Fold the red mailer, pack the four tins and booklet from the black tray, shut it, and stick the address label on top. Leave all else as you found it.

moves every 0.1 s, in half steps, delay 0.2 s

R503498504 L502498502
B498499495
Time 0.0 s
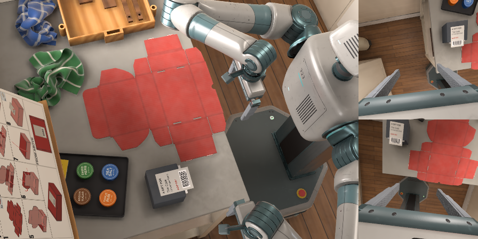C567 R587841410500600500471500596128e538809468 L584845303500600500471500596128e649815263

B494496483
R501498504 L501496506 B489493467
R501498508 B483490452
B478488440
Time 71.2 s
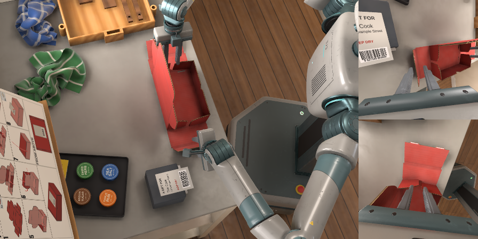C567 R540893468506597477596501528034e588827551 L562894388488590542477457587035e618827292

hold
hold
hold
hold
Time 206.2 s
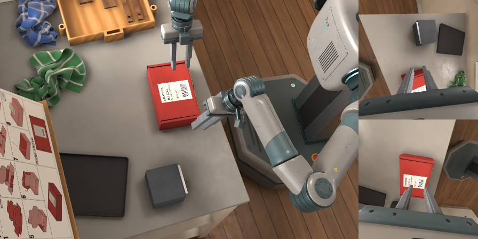C567 R544863453508594466597500523040e574801554 L559865395458590490412457480030e633816330

R500496502
hold
hold
hold
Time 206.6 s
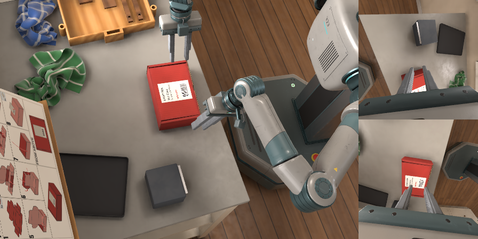C567 R543860454508594467597500523040e575801554 L559865395458590490412457480030e633816330

R502498502
hold
hold
hold
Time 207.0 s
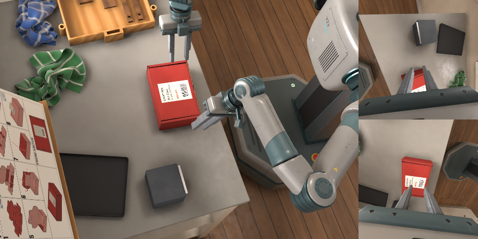C567 R543860455508594467597500523040e575801554 L559865395458590490412457480030e633816330

hold
hold
hold
hold
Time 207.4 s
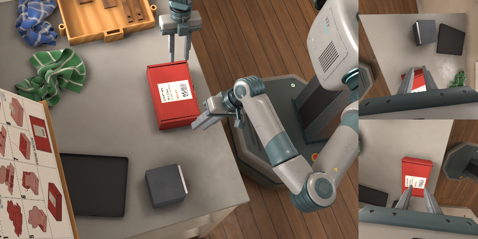C567 R543860455508594467597500523040e575801554 L559865395458590490412457480030e633816330

done
